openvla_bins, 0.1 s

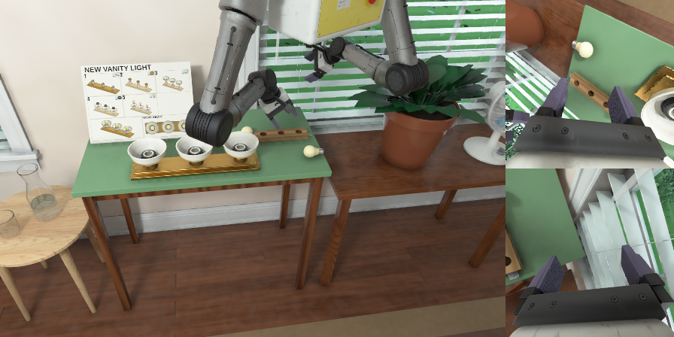R 236 -418 1542, -61 23 76, 5 -94 33, 94. L 113 -181 1317, 47 59 65, -82 57 8, 66. Base. Camera 874, 2 -78 -63

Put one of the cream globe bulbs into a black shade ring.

128 128 128 128 128 128 255 137 127 129 110 112 98 180 128 128 128
